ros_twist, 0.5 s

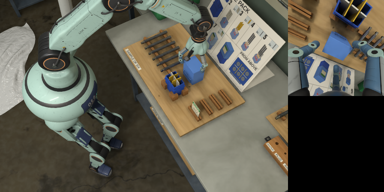R 481 257 942, -1 -1 -100, -73 69 0, 95, tips 0 -56 147, 48 28 147, -48 28 147. Base. Camera 619 -594 2067, -22 47 -86, 94 34 -6

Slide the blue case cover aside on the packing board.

twist: {linear: {x: 0.003, y: 0.004, z: 0.000}, angular: {x: 0.00, y: 0.00, z: 0.00}}
gripper: {position: 0.096}
thumb: {thumb_x: 0.000, thumb_y: 0.000, thumb_z: 0.000}
index: {index_x: 0.000, index_y: 0.000, index_z: 0.000}
middle: {middle_x: 0.000, middle_y: 0.000, middle_z: 0.000}
cmd_vel: {linear: {x: 0.000, y: 0.000}, angular: {z: 0.000}}
